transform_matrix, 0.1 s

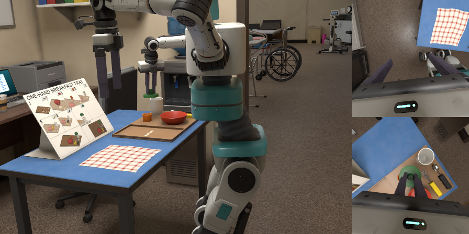R 400 -489 925, 12 -22 -97, -87 -49 1, 22. L 348 366 1109, 0 0 -100, 0 -100 0, 128. Base. Camera -1 1502 1331, 13 -96 -26, -99 -12 -4
right matrix: 0.472 -0.874 0.118 0.400 -0.844 -0.487 -0.225 -0.489 0.254 0.007 -0.967 0.925; gripper: 0.022
left matrix: 1.000 0.001 0.002 0.348 0.001 -1.000 -0.002 0.366 0.002 0.002 -1.000 1.109; gripper: 0.128
base: 0.000 0.000 0.000

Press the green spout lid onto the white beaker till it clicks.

right matrix: 0.471 -0.874 0.120 0.400 -0.844 -0.486 -0.227 -0.504 0.256 0.005 -0.967 0.917; gripper: 0.000
left matrix: 1.000 0.001 0.002 0.348 0.001 -1.000 -0.002 0.366 0.002 0.002 -1.000 1.108
